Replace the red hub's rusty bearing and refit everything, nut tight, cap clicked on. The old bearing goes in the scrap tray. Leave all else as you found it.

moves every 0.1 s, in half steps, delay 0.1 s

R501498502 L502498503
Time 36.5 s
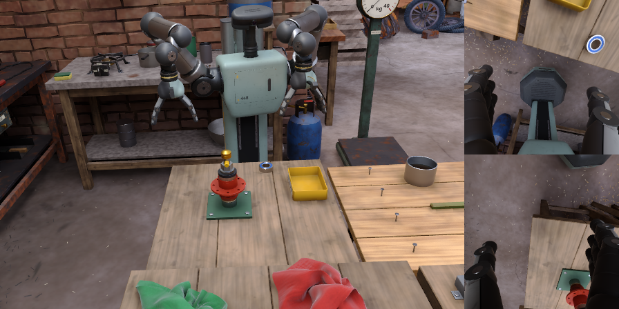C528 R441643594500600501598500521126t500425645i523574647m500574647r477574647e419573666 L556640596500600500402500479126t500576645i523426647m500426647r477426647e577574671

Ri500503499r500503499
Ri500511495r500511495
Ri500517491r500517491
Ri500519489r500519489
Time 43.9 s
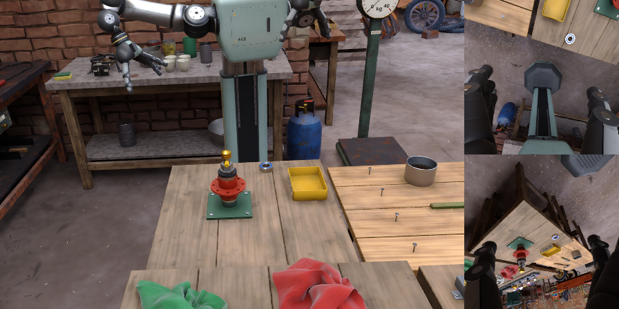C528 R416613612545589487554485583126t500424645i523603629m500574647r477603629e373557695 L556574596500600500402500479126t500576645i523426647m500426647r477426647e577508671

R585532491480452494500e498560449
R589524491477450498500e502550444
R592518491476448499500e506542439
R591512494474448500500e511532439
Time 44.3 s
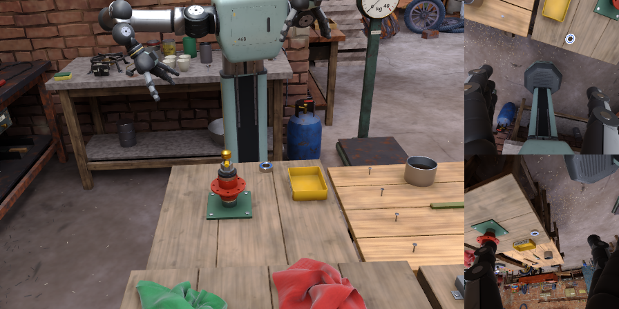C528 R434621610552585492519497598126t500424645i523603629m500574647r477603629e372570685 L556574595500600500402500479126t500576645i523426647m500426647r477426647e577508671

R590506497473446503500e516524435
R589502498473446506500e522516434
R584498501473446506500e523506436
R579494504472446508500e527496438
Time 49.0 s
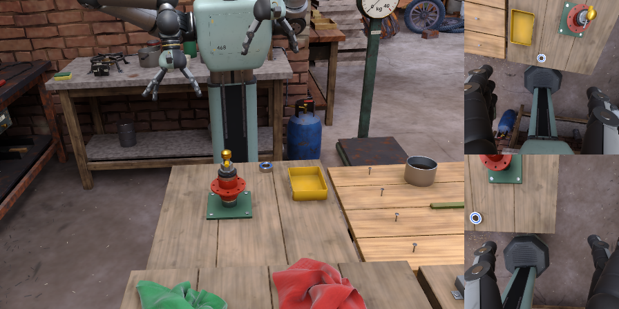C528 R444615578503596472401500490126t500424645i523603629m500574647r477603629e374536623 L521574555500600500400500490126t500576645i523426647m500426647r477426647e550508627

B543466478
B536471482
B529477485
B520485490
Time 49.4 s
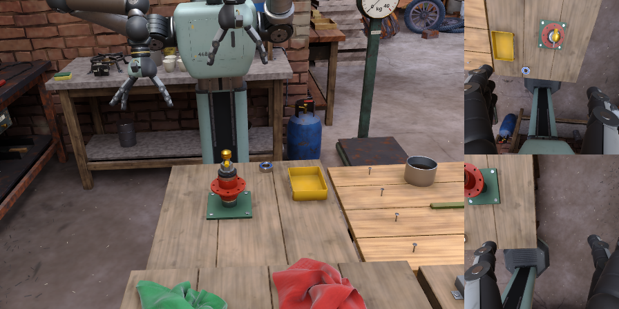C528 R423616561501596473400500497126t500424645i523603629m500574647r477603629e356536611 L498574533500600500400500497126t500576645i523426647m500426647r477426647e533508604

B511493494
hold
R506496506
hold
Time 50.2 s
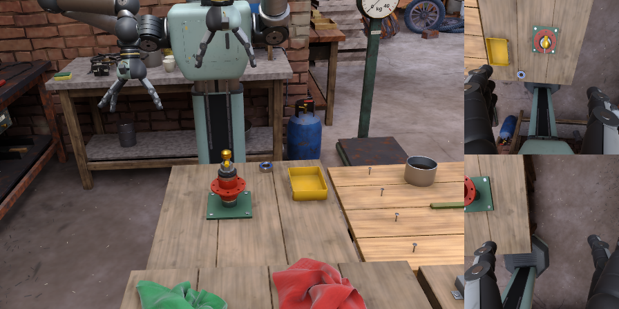C528 R417615557501596472400500498126t500424645i523603629m500574647r477603629e351537608 L492574528500600500400500499126t500576645i523426647m500426647r477426647e527508597

hold
hold
R504500500 L502502503
R510508482t500504500m500496500e517486486 L500520500t500496500i500504500m500504500r500504500
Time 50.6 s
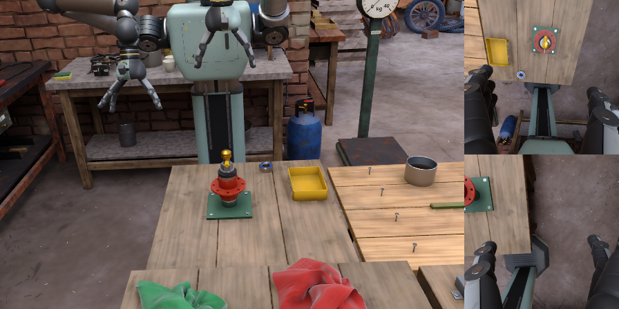C528 R417615557501596472400500499126t500424645i523603629m500574647r477603629e351536608 L492573528500600500400500499126t500576645i523426647m500426647r477426647e527508597

R519518459t500507500m500493500e532480472 L500542496t500493500i500507500m500507500r500507500e515510486
R531528433t500510500m500490500e546488449 L500564493t500490500i500510500m500510500r500510500
R541536419500502500500t500511500m500490500e554500432 L499580491t500489500i500511500m500511500r500511500
R541538415t500509500m500489500e557506430 L495598489t500490500i500511500m500511500r500511500
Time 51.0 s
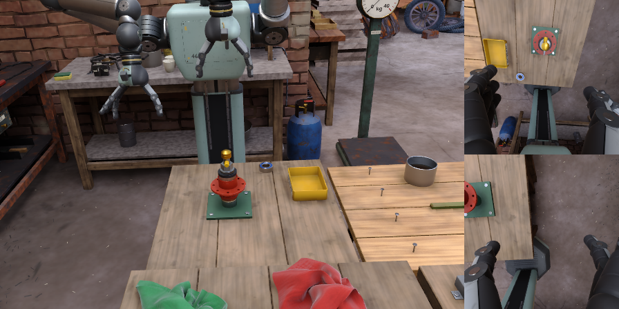C528 R420619549501596473400500498118t500431645i523603629m500567647r477603629e357534602 L491582527500600500400500499119t500569645i523433647m500433647r477433647e531510594

R538536421t500508500m500489500e552520436 L492608488t500492500i500511500m500511500r500511500
R528528440t500506499m500489499e539524449 L491610489t500494500i500511500m500511500r500511500
R520518461t500506499m500489499 L491604489t500494500i500511500m500511500r500511500
R511504484t500506499m500489498 L493590493498498501500t500494500i500511500m500511500r500511500
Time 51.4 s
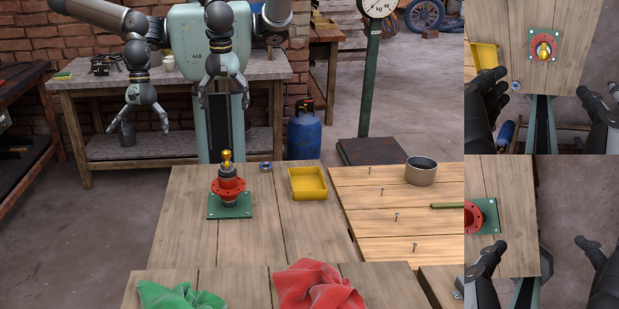C528 R428627532500596474400500499095t500441646i523603629m500554647r477603629e368536589 L489605523500600500400500499096t500559646i523446647m500446647r477446647e536520584

R503500498t500507500m500489494 L495578496t500492499i500510500m500510500r500510500
R502498503t500508500m500489490 L498556497t500491499i500504500m500504500r500504500
Rt500509500m500489487 L498538497t500490500i500504500m500504500r500504500
Rt500510496m500490489 L499520498t500490500
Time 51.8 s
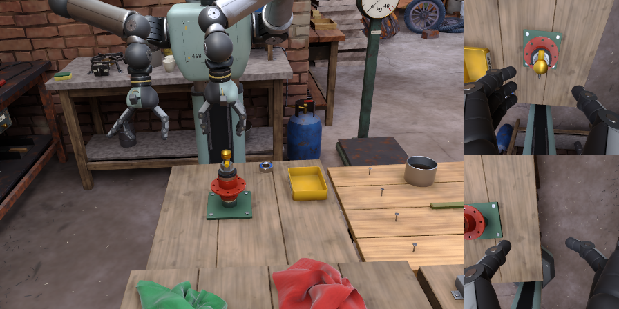C528 R429628529500596473400500499074t500447645i523603629m500539641r477603629e369537587 L488622521500600500400500498077t500552645i523457647m500457647r477457647e537529577

Rt500510494m500491494 Lt500498500i500503500m500503500r500503500
Rt500509491m500497498 Lt500484499i500511499m500511499r500511499
Rt500509488m500497499 Lt500501500i500501500m500501500r500501500
Rt500509489m500498500 Lt500498500
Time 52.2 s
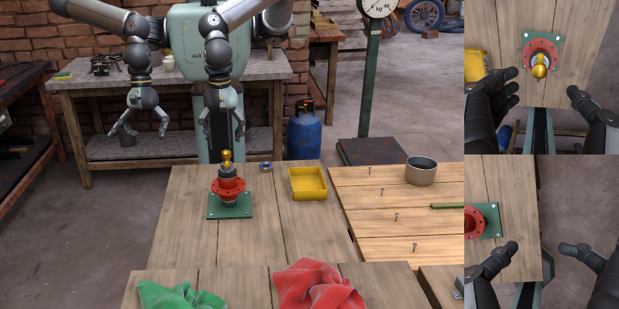C528 R429628529501596473400500499052t500459640i523603629m500528631r477603629e369537587 L487625521500600500400500498066t500544645i523461647m500461647r477461647e537530576

Rt500509492 Lt500501500i500497500m500497500r500497500
R501498502t500506499m500496498 L504498502t500500499i500498500m500497500r500497500
Rt500507501i500497503m500483492r500497503 L505496504
R501498502t500496501i500500499m500499500r500500499 Li500499500m500499500r500499500
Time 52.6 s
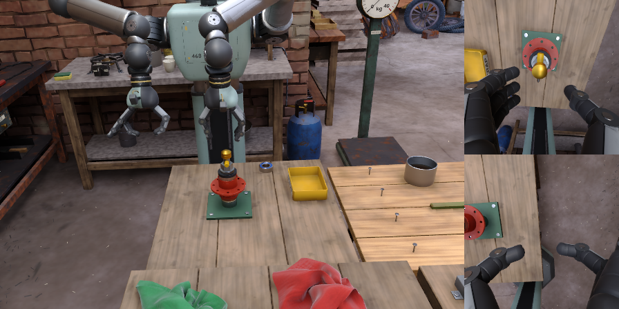C528 R429628529501596473400500499039t500470629i523603629m500526631r477603629e369537587 L488625521500600500400500498063t500542645i523461647m500461647r477461647e537530576

Rt500499499m500503502
Rt500501498i500501499m500507503r500501499
R501498502t500503499m500505502
Ri500502498r500502498 L503510501t500496501i500504500m500504500r500504500
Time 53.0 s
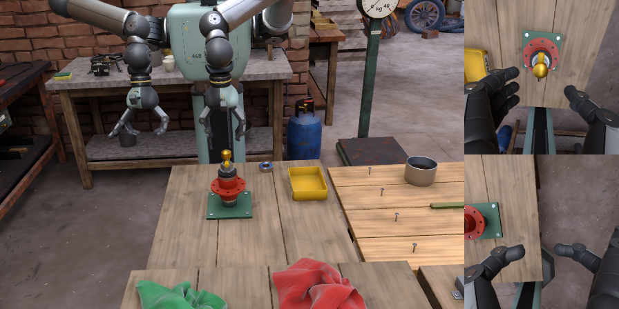C528 R429628529500596473400500499036t500470629i523600632m500524630r477600632e369537587 L488624521500600500400500498064t500542644i523461647m500460647r477460647e537530576

Ri500503497r500503497 L503526498t500493501i500507500m500507500r500507500
Ri500503497r500503497 L505544497t500490501i500510500m500510500r500510500
R501498502 L505556497t500488500i500511500m500511500r500511500
L506554498t500488500i500512500m500512500r500512500
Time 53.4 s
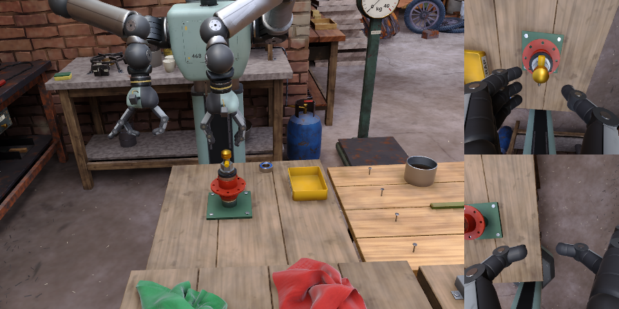C528 R429628529501596473400500499036t500472629i523600632m500526631r477600632e369537587 L488630520500600500400500498053t500536645i523466647m500466647r477466647e537533575

L504540500500500500500t500487500i500512500m500512500r500512500
L504524502t500487500i500512500m500512500r500512500
L502508503t500487500i500511500m500512500r500512500
L502500503t500489496i500505498m500505498r500505498
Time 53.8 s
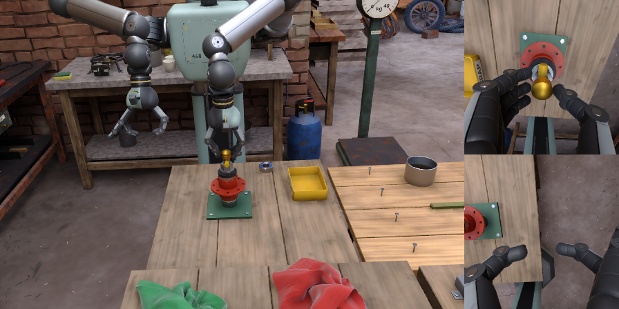C528 R429628529500596473400500499036t500472629i523600632m500526631r477600632e369537587 L489639519500600500400500498028t500524646i523480647m500479647r477479647e537538572

Lt500475487i500510495m500514494r500510495
Lt500463477i500515492m500522490r500515492
Lt500464477m500524489
Lt500465478i500512495m500530488r500512495
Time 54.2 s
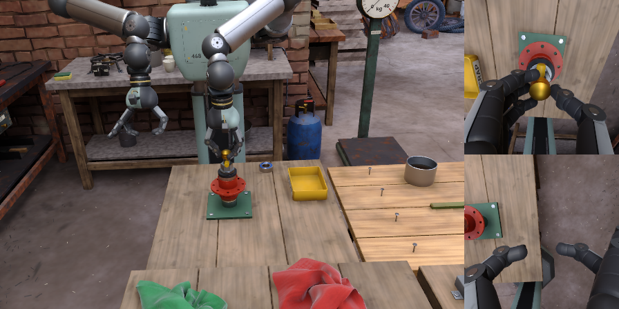C528 R429628529501596473400500499036t500472629i523600632m500526631r477600632e369537587 L488639519500600500400500498024t500518644i523491643m500476647r477491643e537538572

Lt500470482i500506498m500534486r500506498
Lt500472485m500536486r500503500
Li500501501
hold
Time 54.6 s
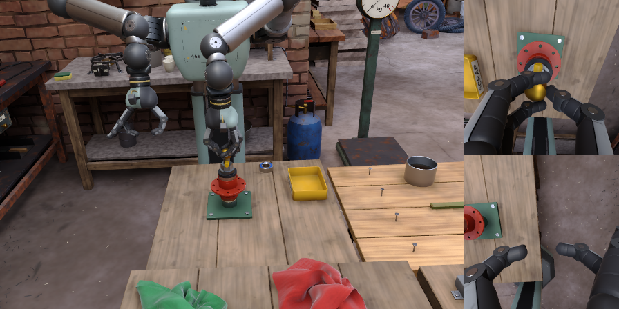C528 R429628529501596473400500499036t500472629i523600632m500526631r477600632e369537587 L487639519500600500400500499023t500513641i523502638m500473648r477502639e537538572

Lm500536485
hold
hold
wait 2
L514486503
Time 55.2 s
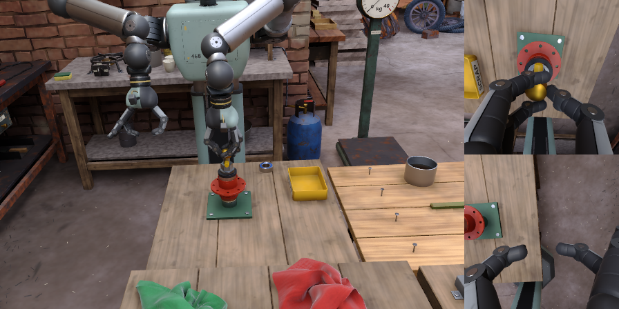C528 R429628529501596473400500499036t500472629i523600632m500526631r477600632e370537587 L487639519499600500400499499023t500514642i523502639m500473648r477502639e537538572

L513470506
L510464520
L498474537t500474485i500502499m500541483r500502499
L487498558t500477487
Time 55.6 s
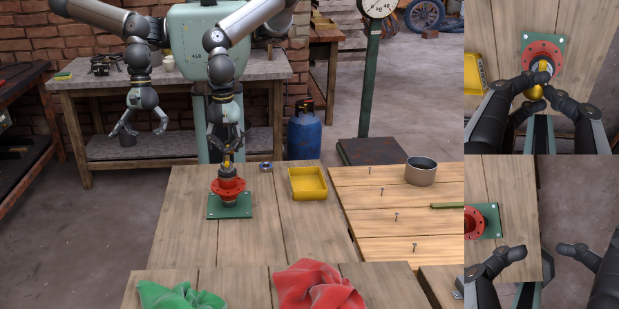C528 R430628529500596473400500499036t500472629i523600632m500526631r477600632e370537587 L489634521500600500400500498023t500509641i523502639m500469649r477502639e539535573

L482522576t500479489i500501500r500501500
L482548590502498499500t500480490m500543483
R506498501 L482564599t500481491i500499501m500542483r500499501
R527500497 L482574599500498500500t500482491m500541484r500498501
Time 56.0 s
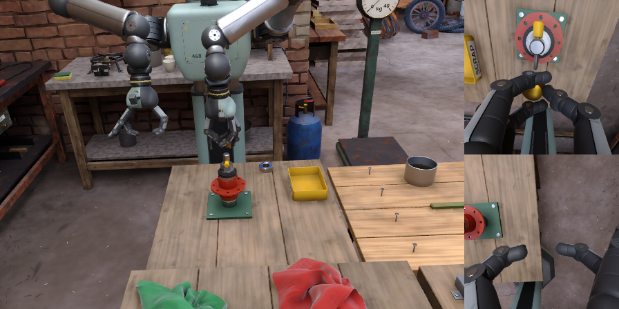C528 R429628529501596473400500499036t500472629i523600632m500526631r477600632e369537587 L485639536500600500400500497023t500509641i523503639m500469649r477503639e543535574

R551504491i500504496r500504496 L481580597501496502500t500484492i500498501m500538486r500498501
R579508483 L481586593t500486494i500497502m500534489r500497502
R603510475 L484590586t500488495i500496502m500533489r500496502
R619514471 L487594577500498500500t500489496i500496502m500534488r500496502
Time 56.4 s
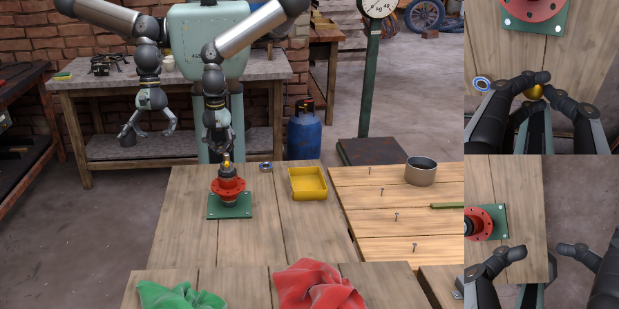C528 R439629527500596473400500499036t500472629i523600631m500526631r477600631e378537581 L481656556500600500400500495023t500510642i523502640m500469649r477501640e542544569

R627518469 L490594566t500490496m500532489
R630518469e629514460 L493582545t500491496i500497501m500530490r500497501
R627520472 L494568528t500491496i500497501m500528491r500497501
R611522474 L499548513t500491496i500497501m500529490
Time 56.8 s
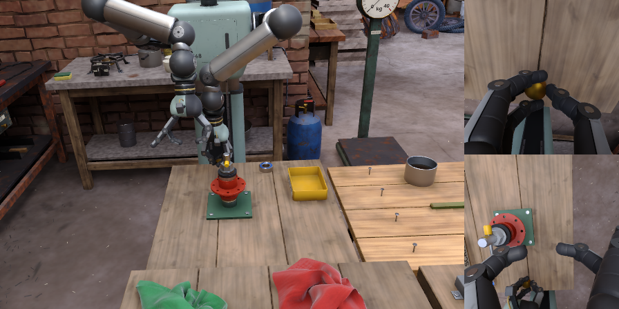C528 R465633520500596473400500499036t500472629i523600631m500526631r477600631e403539571 L478676570501600501400501494024t500514645i523498642m500472649r477498642e535558565

R593522479 L500532507m500530489r500498501
R564522485 L499516503t500487495i500500501m500530489r500500501
R540522491 Lt500483493i500501500m500526490r500501500
R517514496 Lt500479491i500503499m500530488r500503499
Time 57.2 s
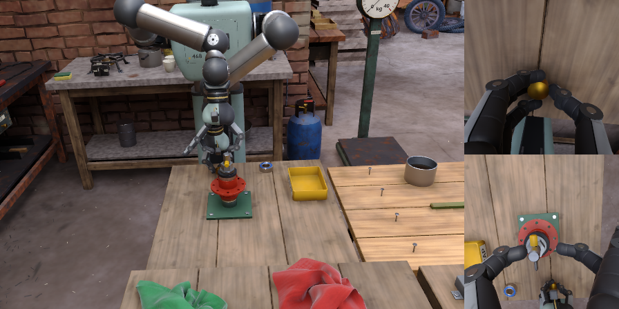C528 R486639515500596473400500499036t500472629i523600631m500526631r477600631e424545568 L478684571501600500400501494024t500517645i523496643m500476648r477495643e533564564

hold
Lt500481492m500527490
Lt500482493
Lt500483493i500499500m500526491r500499500
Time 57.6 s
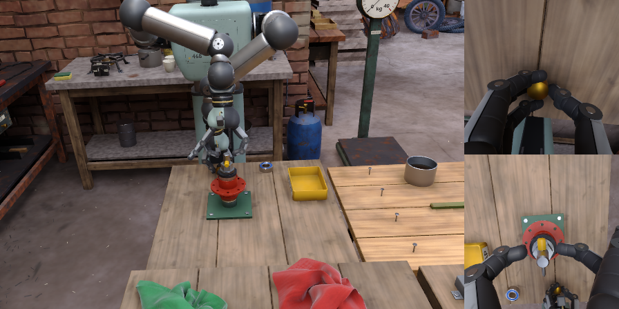C528 R488641514500596473400500499036t500472629i523600631m500526631r477600631e427546567 L478684571501600500400501494024t500516645i523498642m500475648r477498642e533564564

Lt500485494
R498498501 Li500498501r500498501
Lt500486495
Lt500485494
R498498501
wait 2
R498510504t500504500i500503498m500496500r500503498 Lt500493498m500513497
R499522506t500505500m500495500 L498500501t500501500m500501500
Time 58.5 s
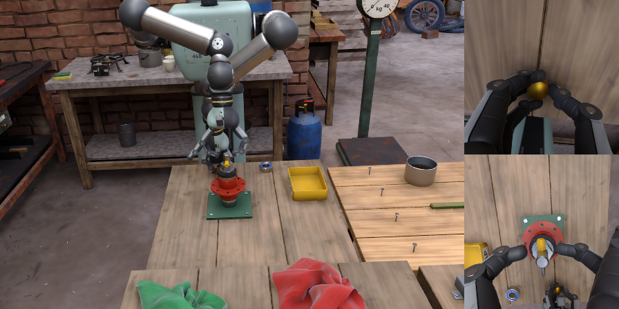C528 R488641514500596473400500499036t500472629i523600631m500526631r477600631e426546567 L478684571501600500400501494024t500516645i523497643m500475648r477496643e533564564

R499530506m500495500 Lm500499500
R499532506t500503500m500495500 Li500499500r500499500
R500526504t500502500m500495500 Lt500501500i500498500m500499500r500498500
R500518504t500502500m500495500 Li500497500m500499500r500497500
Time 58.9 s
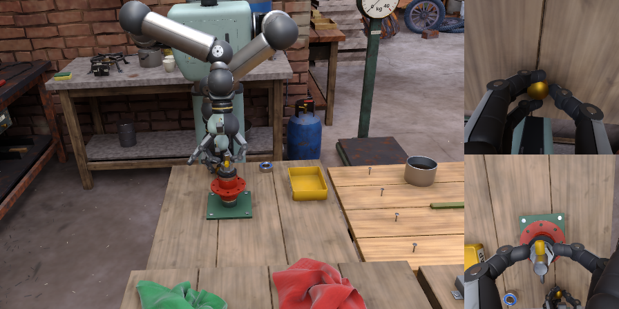C528 R488647514500596473400500499027t500477629i523602629m500521631r477602629e426550566 L478684571500600500400501494027t500518646i523496643m500473648r477496643e533564564

R499508503t500503500m500495500 Lt500505500i500494501m500495500r500494501
Rt500504500m500495500 L501498502t500510499i500485502m500492499r500485502
Rt500504500m500495500 L501488502t500514499i500481503m500488499r500481503e501488502
Rt500504500m500495500 L500476500t500515499i500480503m500487499r500480503
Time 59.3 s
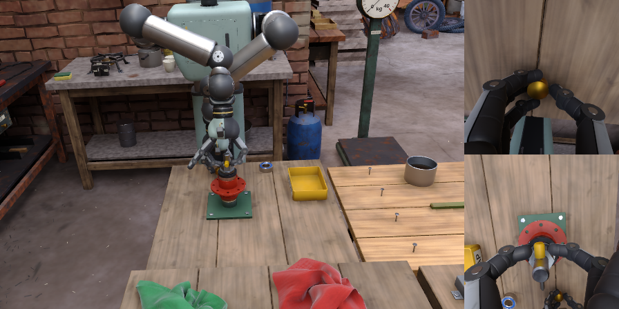C528 R488649515500596473400500499019t500479629i523603629m500515631r477603629e427551566 L478684571500600500400500494033t500521645i523490644m500470647r477490644e533564564

Rt500504500m500494500 L498462501498500501500t500512500i500482502r500483502
Rt500504499m500494499 L499460503t500510500i500484501m500491500r500485501
Rt500501498m500497498 L501472502t500510500i500486500m500491500r500486500
Rt500505496i500496503m500492494r500496503 Lt500509500i500489500m500492500r500489500
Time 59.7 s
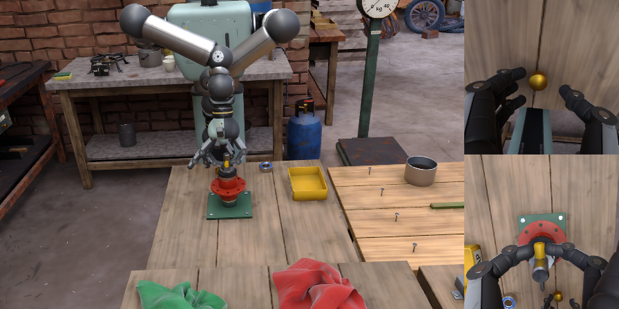C528 R488649515500596473400500499011t500482630i523603629m500511632r477603629e427551566 L478677571500600500400500494060t500536645i523468647m500458647r477468647e535559565

Rt500508494i500494505m500487490r500494505 Lm500496500
Rt500510494i500494505m500485490r500494505 Lm500499500
Rt500510495i500494505m500485491r500494505 Lm500502500
Ri500494505m500485492r500494505 Lm500503500
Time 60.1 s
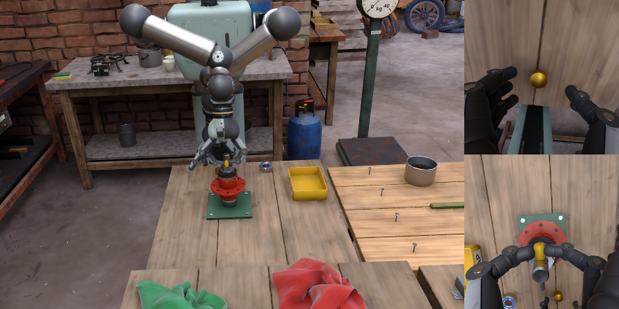C528 R488649515500596473400500499008t500483628i523598633m500509629r477598633e427551566 L478676571500600500400500494075t500543645i523458647m500451647r477458647e535558565

Ri500493505r500493505 Lm500503500
Ri500493504r500493504 Lm500503500
Ri500493504r500493504 L498500501m500503500
Ri500493504r500493504 L497500502m500503500
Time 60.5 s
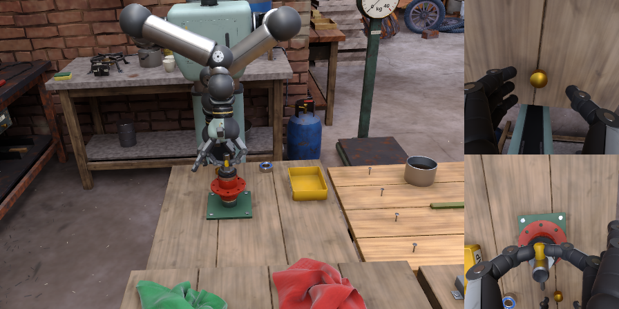C528 R488649515500596473400500499008t500484628i523590639m500509630r477590639e427551566 L478676571500600500400500494073t500544645i523458647m500454647r477458647e535558565

Ri500493504r500493504
Ri500493504r500493504
hold
Ri500496502r500496502
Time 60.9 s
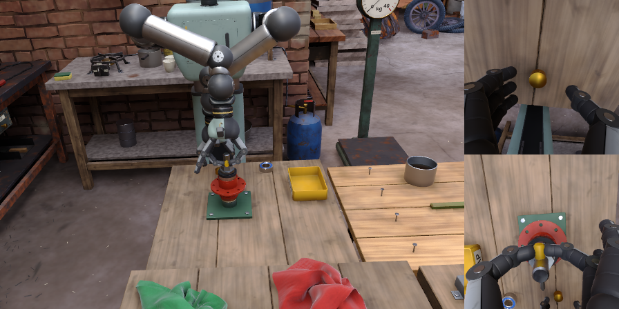C528 R488649515500596473400500499008t500484628i523582643m500509630r477582643e427551566 L477676571500600500400500494070t500544645i523458647m500456647r477458647e535558565

Lt500502500i500496500m500499500r500496500
Lt500510503i500486500m500492502r500486500
Lt500521503i500464497m500480502r500461495
Lt500524501i500457492m500474500r500450487
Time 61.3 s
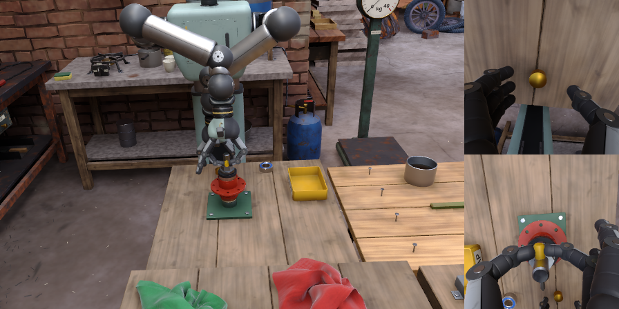C528 R488649515500596473400500499008t500484628i523579645m500509630r477579645e427551566 L477676571500600500400500494079t500549646i523450647m500452648r477450647e535558565

Lt500521499i500460486m500478498r500459487
Lt500515498m500487498r500474486
Lt500509498i500487491
Li500492495r500493495
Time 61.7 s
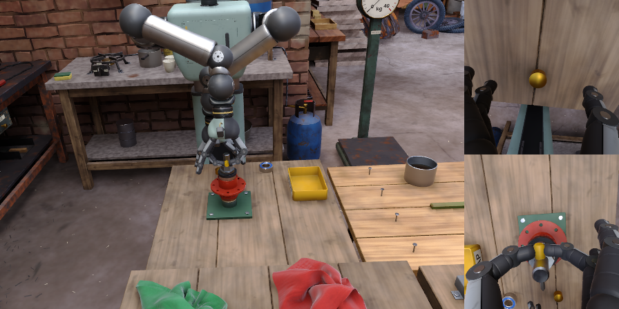C528 R488649515500596473400500499008t500484628i523579645m500509630r477579645e427551566 L477676571500600500400500494126t500573646i523406635m500427647r477402633e535558565

hold
R499498491 Lt500498499i500495496m500503500
R499498472 Lt500494499m500507500
R500498455 Lt500491499m500510499
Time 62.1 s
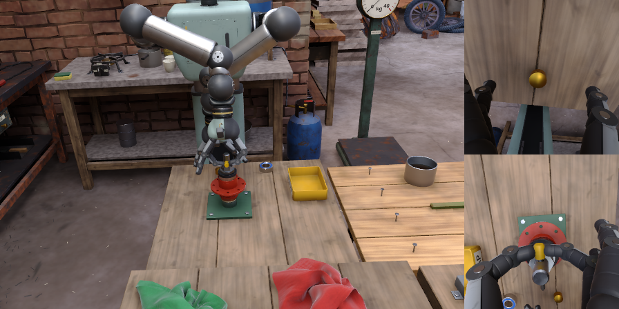C528 R488649513500596473400500499008t500484628i523579645m500509630r477579645e427551566 L477676571500600500400500494126t500573646i523399631m500428647r477398630e535558565

R499498443 Lt500490499m500510499
R497496433 Lt500491500m500510500
R496496427498500501500 Lt500492500m500510500
R489492427 Lt500493500m500511500
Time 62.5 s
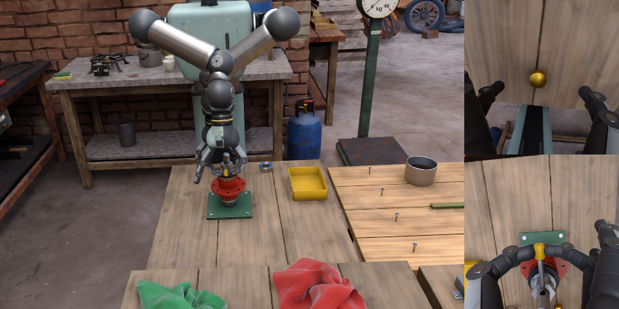C528 R488649499500596473400500499008t500484628i523579645m500509630r477579645e433555566 L477676571500600500400500494104t500562645i523401632m500441647r477399630e535558565

R475484428 Lt500494500m500512500
R457476451 Lt500494499m500512500
R439468482e461492491 Lt500493499m500512500
R423462516e411468490 L499490491t500492500m500512500
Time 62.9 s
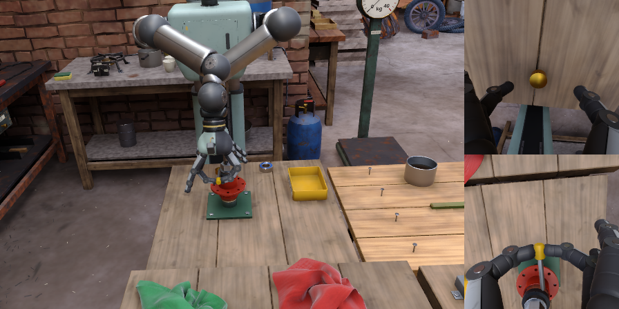C528 R482646486500596473400500499008t500484628i523579645m500509630r477579645e439559566 L478676571500600500400500494084t500555645i523401632m500454647r477399630e535558565

R411456547 L503478472t500491500m500505500
R408454568 L510464449t500491500m500505500
R411456583 L518450427t500491500
R414460593 L521440411t500491500
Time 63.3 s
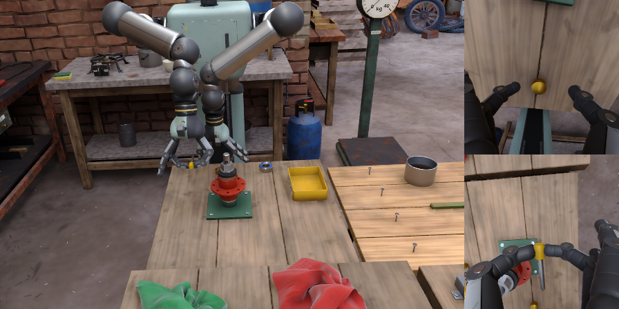C528 R462637496500596472400500499008t500484628i523579645m500509630r477579645e414549566 L479671563500600500400500494067t500547645i523401632m500462647r477399630e538555566

R418462595e392454543 L523432398t500502500i500497497m500503500e516460514
R418464598e399458550 L526428391t500495499i500498499m500511498r500501500e505460516
R418466602e402470555 L526426391t500498500i500497497m500499500r500499499
R420468605e403482560 L523432398t500495500m500498500
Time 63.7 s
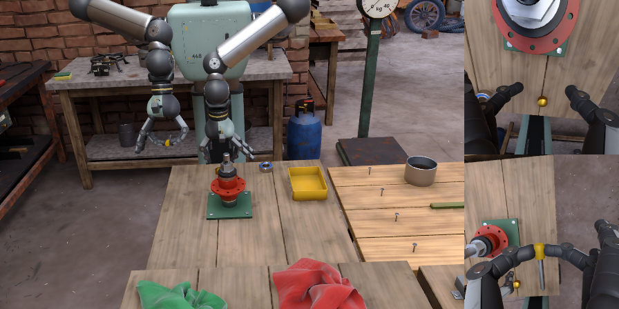C528 R445629516500596471400500499008t500484628i523579645m500509630r477579645e389539575 L484656540500600500400500494056t500542645i523400632m500469646r477400632e542546569

R423470606e406488565 L520440409t500496500r500497498
R426476604e413494568 L515454431r500496496
R427478606e416500573 L513464449r500498498
R433484600e424508570 L509478473
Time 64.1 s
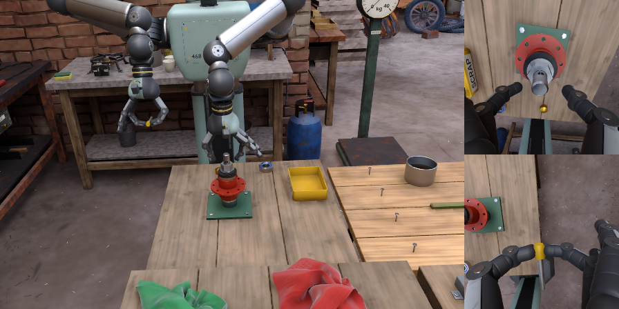C528 R428623538501596471400500499008t500484628i523579645m500509630r477579645e367536590 L488644522500600500400500494056t500538645i523398629m500465646r477398630e539542570

R442492587e438508566 L505490490
R456502568e455510552
R472512546e472514530
R487514527e486512511
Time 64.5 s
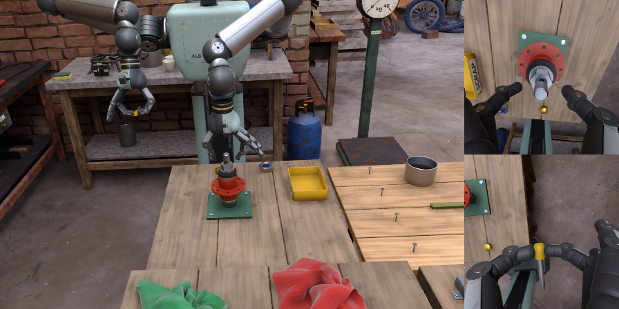C528 R416622555500596471400500499008t500484628i523579645m500509630r477579645e352538605 L488642519500600500400500494056t500538645i523398629m500465646r477398629e538541571

hold
hold
hold
hold
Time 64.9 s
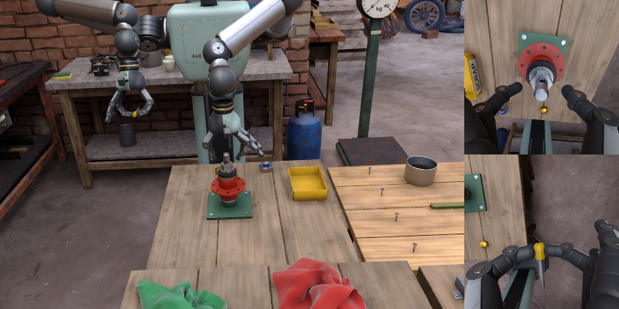C528 R415624557500596472400500499008t500484628i523579645m500509630r477579645e350539607 L489643519500600500400500494056t500538645i523398629m500465646r477398629e538541571

hold
hold
R504498502 L504498502
hold
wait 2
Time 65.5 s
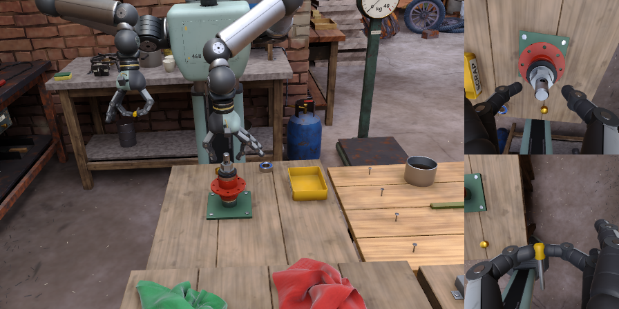C528 R415624557500596472400500499008t500484628i523579645m500509630r477579645e350539607 L489643519500600500400500494056t500538645i523398629m500465646r477398629e538541571

R502498503 L502502503500488500500t500498500m500501500
L502508503500476500500t500495500m500505500
L501512502500464500500
L501512502500454500500t500495500m500505500
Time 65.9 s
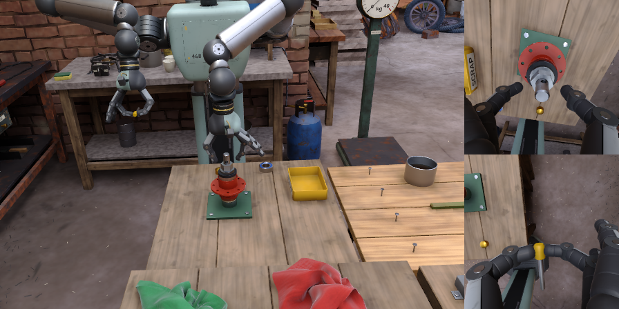C528 R415624557500596472400500499008t500484628i523579645m500509630r477579645e350539607 L489644519500600500402500483051t500536645i523398629m500467646r477398629e538542570

L501512502500454500500t500495500m500505500
L504512502500460500500t500495500m500505500
L504514502500472500500t500495500m500505500
L502516503500486500500t500495500m500505500
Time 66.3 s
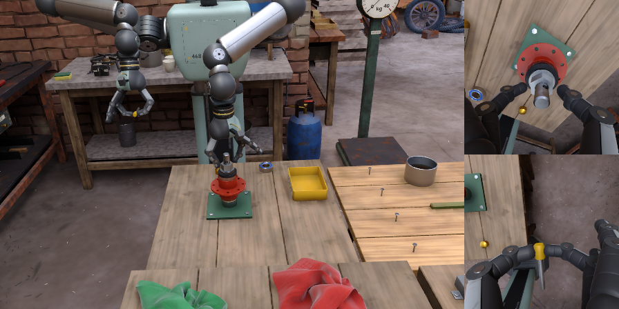C528 R415624557500596472400500499008t500484628i523579645m500509630r477579645e350539607 L489647519500600500412500453041t500531645i523398629m500472646r477398629e539546568

L501510502t500495500m500504500
Lt500495500m500504500
Lt500495500m500504500
Lt500495500m500504500
Lt500499500m500501500
